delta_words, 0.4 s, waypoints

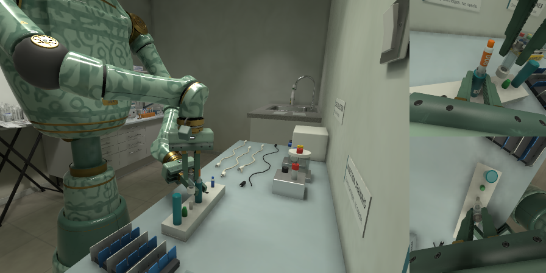R -34 233 542, 0 100 0, -99 0 -14, 16. L -13 295 581, 63 34 -70, -75 0 -66, 20. Base. Camera 365, 0 23 97, 100 -1 0

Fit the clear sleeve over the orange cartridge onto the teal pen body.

R up 53 ccw 47 close 3 L right 0 close 4 B500500500
